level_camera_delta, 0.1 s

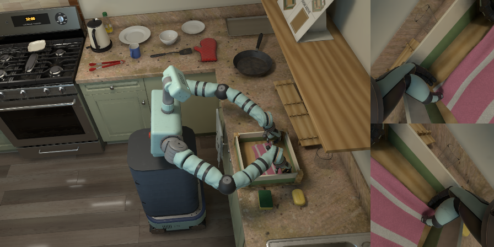R 409 1465 892, -20 98 -1, 98 20 5, 26, tips 13 20 105, 18 59 105, 3 59 106. L 398 1464 1093, -20 98 0, -98 -20 -4, 26, tips 13 -20 104, 18 -59 105, 4 -59 106. Base. Camera 2421, -5 76 65, 100 7 0

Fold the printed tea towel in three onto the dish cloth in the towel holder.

R500487499500499500499t500500500i500500500m500500500 L500487500500499500500t500501500i500500500m500500500
